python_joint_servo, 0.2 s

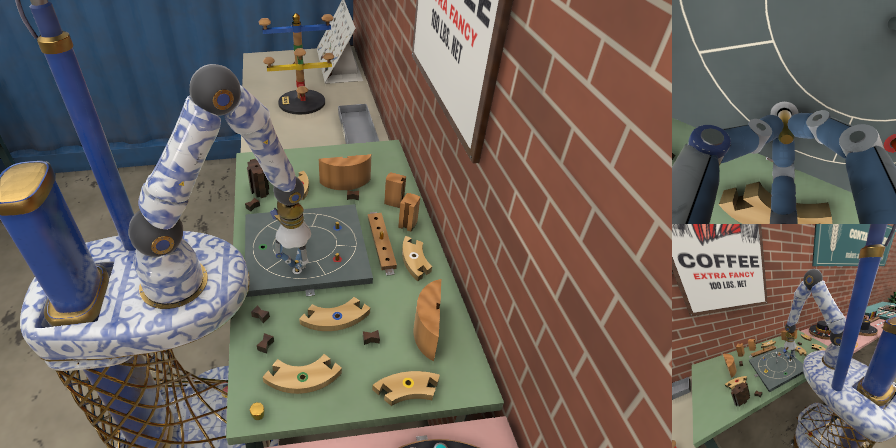R joints -23 27 0 135 0 17 22, 354 124 58, 0 0 -100, 100 1 0, 6, tips 0 -10 146, 11 6 146, -10 5 146. Torso joints 584. Base. Camera 366 -856 1068, 8 74 -67, 99 -12 -2
arm.servo_j([-0.404, 0.475, -0.004, 2.362, 0.002, 0.304, 0.390])
arm.gripper.move(0.006)
arm.move_thumb(0.000, -0.010, 0.146)
arm.move_index(0.011, 0.006, 0.146)
arm.move_middle(-0.010, 0.005, 0.146)
torso.move(0.584)
base.move(0.000, 0.000, 0.000)

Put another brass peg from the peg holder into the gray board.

arm.servo_j([-0.404, 0.488, -0.004, 2.361, 0.002, 0.291, 0.390])
arm.gripper.move(0.000)
arm.move_thumb(0.000, 0.004, 0.138)
arm.move_index(-0.007, -0.004, 0.134)
arm.move_middle(0.008, -0.005, 0.134)
